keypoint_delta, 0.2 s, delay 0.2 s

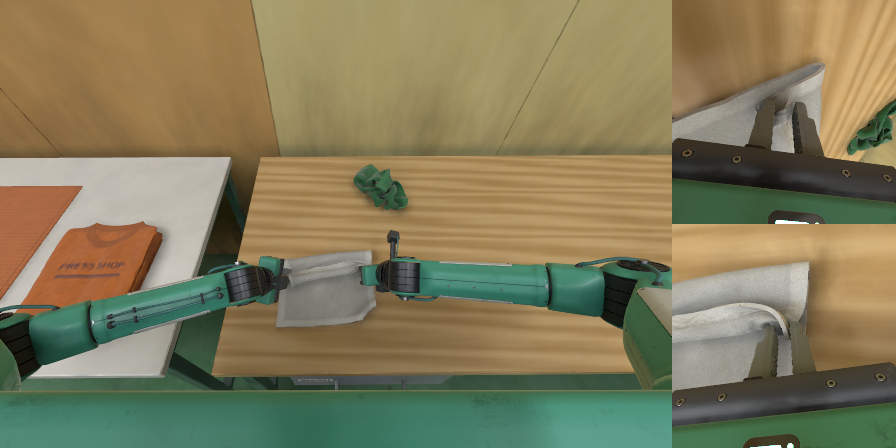R 91 742 406, -28 81 51, 95 19 23, 14. L -140 743 392, 28 81 52, 17 -58 80, 19. Base. Head 0 52. Camera 1576, 0 79 61, 100 0 0

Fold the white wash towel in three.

R506497492489497498512502504 L493496492502497506500505494 B500500500 E500500
